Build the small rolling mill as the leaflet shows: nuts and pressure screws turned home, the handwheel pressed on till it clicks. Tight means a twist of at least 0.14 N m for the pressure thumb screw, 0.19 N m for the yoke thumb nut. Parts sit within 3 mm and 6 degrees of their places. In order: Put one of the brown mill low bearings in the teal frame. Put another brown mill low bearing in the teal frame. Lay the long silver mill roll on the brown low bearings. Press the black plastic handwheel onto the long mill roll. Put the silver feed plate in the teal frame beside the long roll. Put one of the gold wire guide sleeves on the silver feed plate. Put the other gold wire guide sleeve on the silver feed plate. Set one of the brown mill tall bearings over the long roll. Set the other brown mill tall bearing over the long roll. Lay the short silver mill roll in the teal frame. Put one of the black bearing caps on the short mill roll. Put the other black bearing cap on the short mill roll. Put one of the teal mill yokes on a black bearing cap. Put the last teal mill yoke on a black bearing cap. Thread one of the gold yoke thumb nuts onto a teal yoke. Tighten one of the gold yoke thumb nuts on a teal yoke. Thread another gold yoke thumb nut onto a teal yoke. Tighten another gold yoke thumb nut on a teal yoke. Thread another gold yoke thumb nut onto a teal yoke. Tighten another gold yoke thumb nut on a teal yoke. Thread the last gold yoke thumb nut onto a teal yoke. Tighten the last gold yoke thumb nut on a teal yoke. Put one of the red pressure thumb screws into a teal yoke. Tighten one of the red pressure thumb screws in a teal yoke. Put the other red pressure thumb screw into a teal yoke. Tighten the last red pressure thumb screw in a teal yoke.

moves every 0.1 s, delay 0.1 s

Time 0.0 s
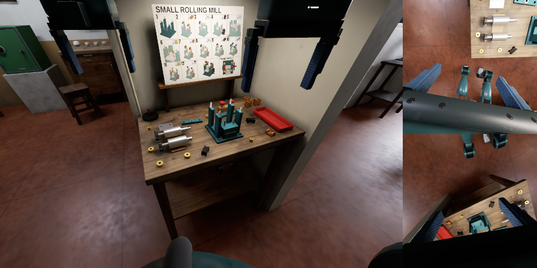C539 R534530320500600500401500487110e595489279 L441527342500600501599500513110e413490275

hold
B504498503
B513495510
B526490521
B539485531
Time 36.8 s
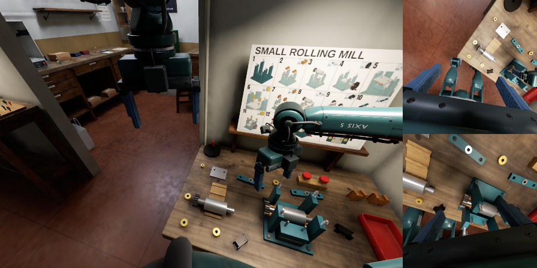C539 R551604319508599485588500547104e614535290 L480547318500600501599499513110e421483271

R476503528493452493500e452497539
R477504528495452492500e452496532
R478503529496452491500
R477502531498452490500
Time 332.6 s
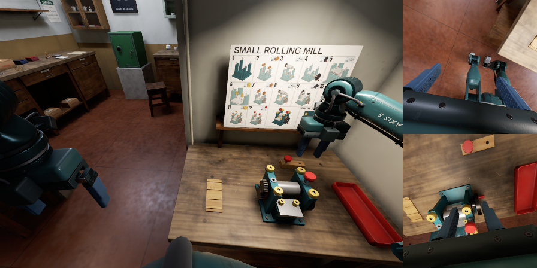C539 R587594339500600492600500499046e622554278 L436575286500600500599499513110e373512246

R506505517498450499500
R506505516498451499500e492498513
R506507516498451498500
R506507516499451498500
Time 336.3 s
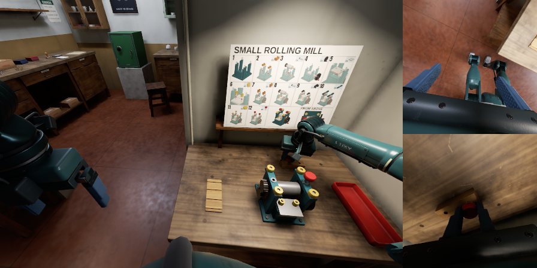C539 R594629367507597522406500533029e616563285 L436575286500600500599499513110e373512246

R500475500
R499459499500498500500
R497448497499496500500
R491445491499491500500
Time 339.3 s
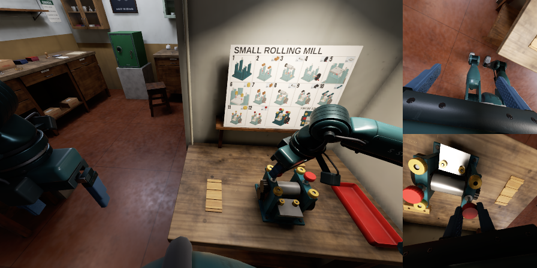C539 R556598323490597520410500456029e625551273 L436575286501600500599499513110e373512246

R501506500
R500504500
hold
hold
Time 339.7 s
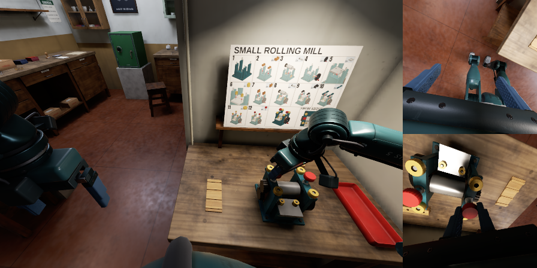C539 R556600323490597520410499456029e625551273 L436575286501600500599499513110e373512246

R500500500
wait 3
R500500500500500500511
hold
hold
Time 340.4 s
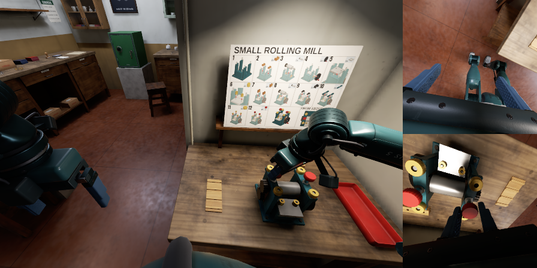C539 R556600323490597520410499456038e625551272 L436575286501600500599499513110e373512246

hold
R500500500499498499500
R500501500495490496500
R500503500490482493500
R500503499488478491500
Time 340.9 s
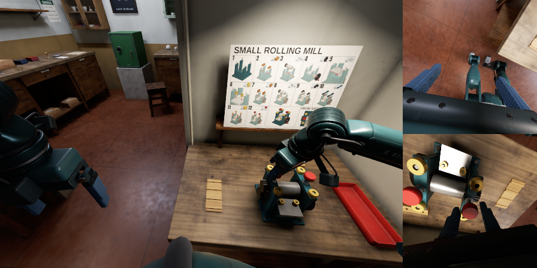C539 R556600323491598517413500451040e624552274 L436575286500600500599499513110e373512246

R500502499489478491461
R500500499493485494500
hold
hold
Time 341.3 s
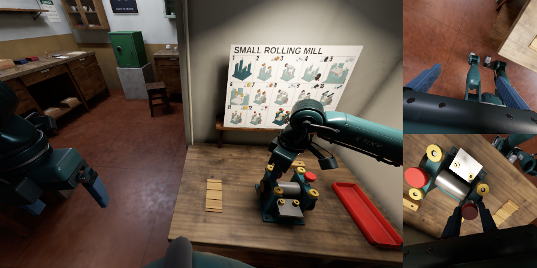C539 R556601323500600501430501429030e619554282 L436575286500600500599499513110e373512245

R500500499500504500500
R500500499500523500500
R500500499500544500500
R500500499500555500500
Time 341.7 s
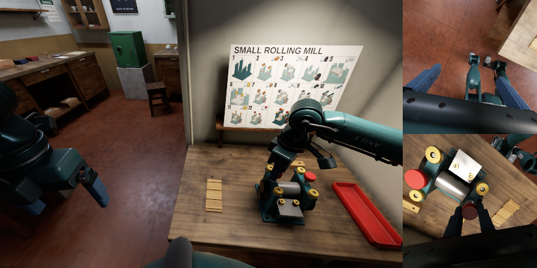C539 R556601323500600501422501437029e619554283 L436575286500600500599500513110e373512245

R500500499500556500500
R500500499500557500500
R500500499500557500500
R500500499500557500500e499498501
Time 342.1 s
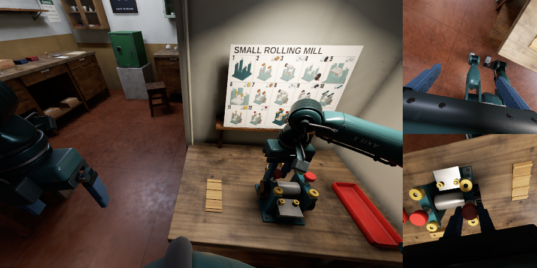C539 R556601323500600501401500513029e619555283 L436575286500600500599500513110e373512245

R500500499500557500500
R499500499500558500500
R499500499500557500500
R499500500501557500500
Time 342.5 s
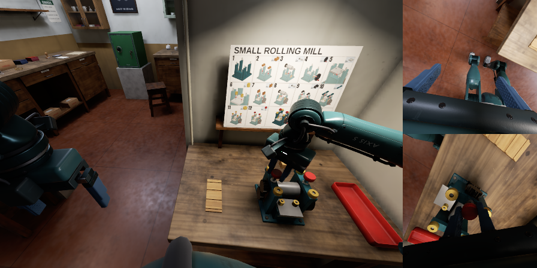C539 R556601323501600500442500582029e619555283 L436575286500600500599500513110e373512246

R499500500501557500500
R499500500501557500500
R499501500501557500500
R499501500501557500500
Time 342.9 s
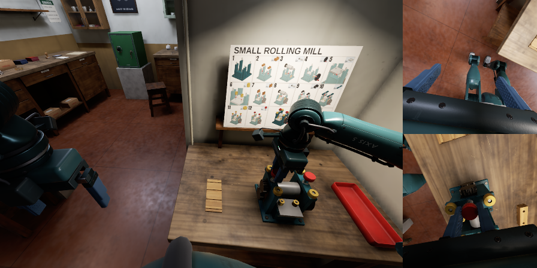C539 R556601323501600500520500598029e619556283 L436575286500600500599500513110e373512246

R499501500501557500500
R499501501501557500500e502498499
R499501501501558500500
R499501501501558500500
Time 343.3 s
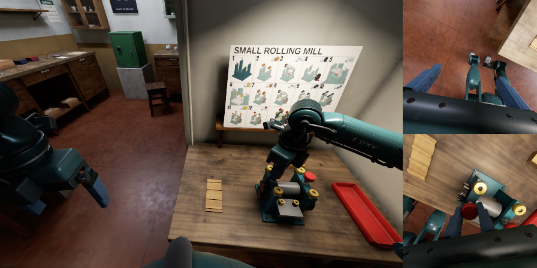C539 R556601322500600500585500552029e619556283 L436575286500600500599499513110e373512246

R500501501501557500500
R500501501501557499500
R500501501501557499500
R500501501501557500500
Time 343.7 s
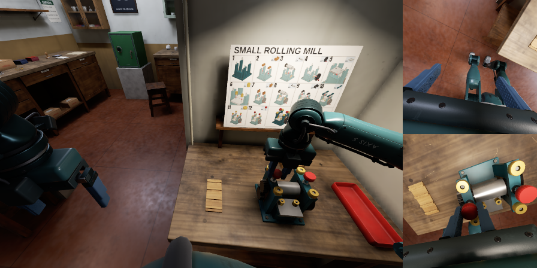C539 R556601323500600500596500473029e619557283 L436575286501600500599499513110e373512246

R500501501500557500500
R500501501500557500500
R500501501501556500500
R501501500500556500500
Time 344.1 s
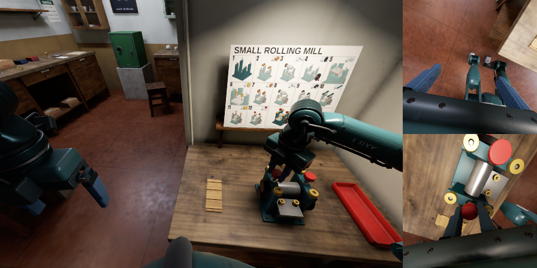C539 R556601323500600500545500411029e619558283 L436575286501600500599499513110e373512246

R501501500500553500500e500499500
R501501500500534499500
R501501500500513500500
hold
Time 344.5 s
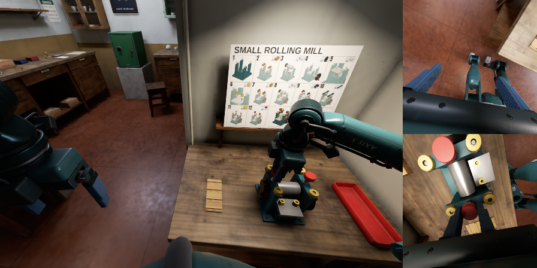C539 R556601323500600500478500402029e619558283 L436575286501600500599499513110e373512246

hold
R501501500500500499511
hold
hold
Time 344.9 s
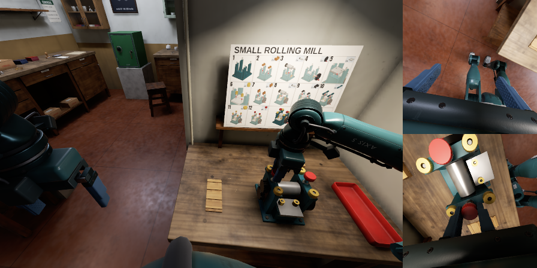C539 R556601323500600500475500403029e619558283 L436575286501600500599499513110e373512246

hold
R499499500500496500500
R500499500500477500500
R500499500500456500500
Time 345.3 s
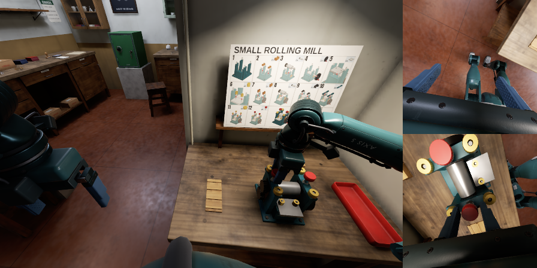C539 R556601323501600500477500403040e618558283 L436575286501600500599499513110e373512246

R500500500500445500500
R500500500500443500500
R500500500500444500500
R500499500499444500500
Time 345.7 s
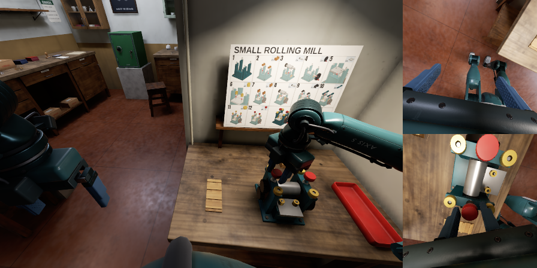C539 R556601323501600501547500412040e619558283 L436575286501600500599499513110e373512246

R500499500499443500500
R500500500500443500500e502495499
R500500500500443500500
R500500500500443500500
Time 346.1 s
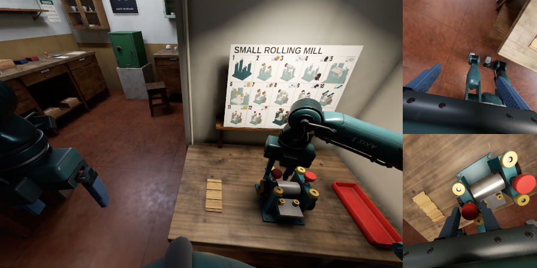C539 R556601323501600500597500474040e619557283 L436575286501600500599499513110e373512245

R500500500500443500500
R501500500500443500500
R501500500500444500500
R500500500499443500500
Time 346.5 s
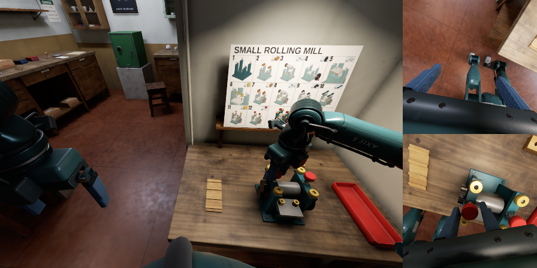C539 R556601323500600501585499553040e619556283 L436575286500600500599499513110e373512246

R500500500499443500500
R500500500500443500500
R500500500500443500500
R500500500500443500500e501495500
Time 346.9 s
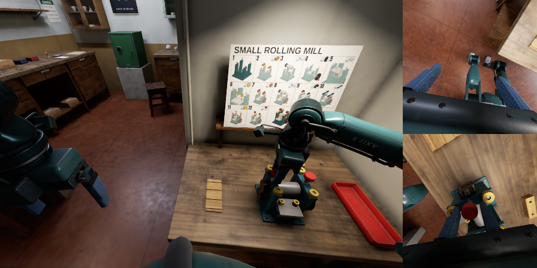C539 R556601323500600500519500598040e619556283 L436575286501600500599499513110e373512246

R500500500500443500500
R500500500500444500500
R500500500500444500500
R500500501499444500500
